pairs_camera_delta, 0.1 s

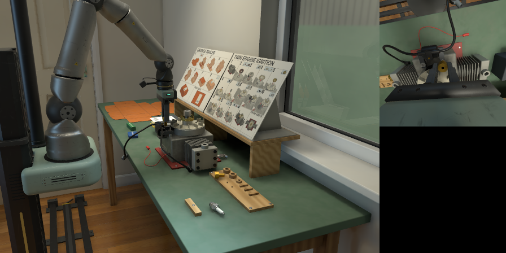R -98 -36 1411, 1 96 29, -29 -27 92, 23. Base. Camera 539, 0 -96 -29

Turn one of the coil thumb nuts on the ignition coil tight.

position x=-1 y=-1 z=-1 rotation rx=+0.1 ry=+25.9 rz=+7.8 grip=-23 | base forward=+0 left=+0 turn_left=+0.0
